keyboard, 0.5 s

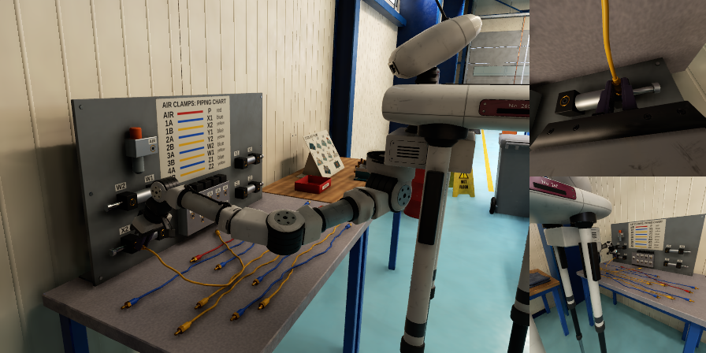R -374 481 1046, -45 86 25, -49 0 -87, 13. Base. Camera 1443, 0 24 97, 100 -1 0

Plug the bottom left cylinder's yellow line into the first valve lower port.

> z13
